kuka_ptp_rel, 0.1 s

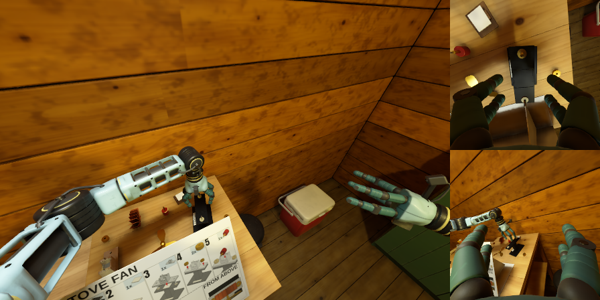R joints -15 35 38 112 -62 73 -131, 438 -329 370, 60 80 -7, 73 -58 -37, 112, tips 19 -66 131, 19 66 131, -19 66 131, -19 -66 131. L joints 63 30 -73 82 -112 88 -30, 521 135 145, 0 -3 -100, 21 -98 3, 67, tips 19 41 131, 19 -42 131, -19 -42 131, -19 41 131. Torso joints 851. Base. Camera 139 4 713, 78 5 -62, 7 -100 0

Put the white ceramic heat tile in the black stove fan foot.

L: PTP_REL {A1 0.21, A2 1.22, A3 1.27, A4 -0.96, A5 1.60, A6 -2.32, A7 -7.84}
L: GRIP(67.1)
